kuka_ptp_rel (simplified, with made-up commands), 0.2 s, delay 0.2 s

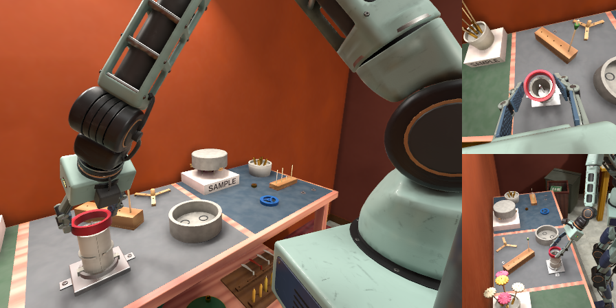R joints -33 34 34 123 73 -39 -54, 379 435 142, 58 29 -76, 45 -89 0, 74. Torso joints 417. Base. Camera -116 304 389, 91 -33 -26, -34 -94 1

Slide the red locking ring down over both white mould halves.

PTP_REL {A1 -0.22, A2 0.84, A3 -0.22, A4 -0.12, A5 -1.03, A6 -0.36, A7 0.90}
GRIP(64.4)
